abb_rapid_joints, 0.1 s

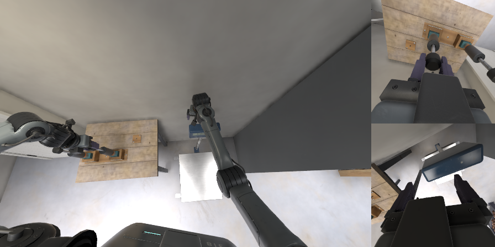R joints 28 -12 -22 62 2 -93 23, 552 -12 203, 0 0 -100, 0 -100 0, 94. L joints 18 98 -49 119 -59 -8 -50, 278 493 294, 0 0 -100, -30 95 0, 35. Torso joints 618. Base. Camera 215 9 965, 36 5 -93, 15 -99 0
T_ROB_R: MoveAbsJ [28.5,-12.4,-21.8,61.9,1.9,-92.8,23.0], vmax, fine, tool0;
T_ROB_R: g_MoveTo 94.0;
T_ROB_L: MoveAbsJ [18.1,97.6,-49.1,119.1,-59.2,-8.0,-49.8], vmax, fine, tool0;
T_ROB_L: g_MoveTo 34.6;
Set_torso [618.0];
Set_base [0.0,0.0,0.0];

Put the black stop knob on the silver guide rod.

T_ROB_R: MoveAbsJ [28.4,-12.3,-21.8,62.1,1.9,-92.9,23.0], vmax, fine, tool0;
T_ROB_L: MoveAbsJ [16.6,97.5,-48.0,119.0,-58.8,-8.1,-79.7], vmax, fine, tool0;
T_ROB_L: g_MoveTo 0.0;
Set_base [0.0,0.1,0.0];
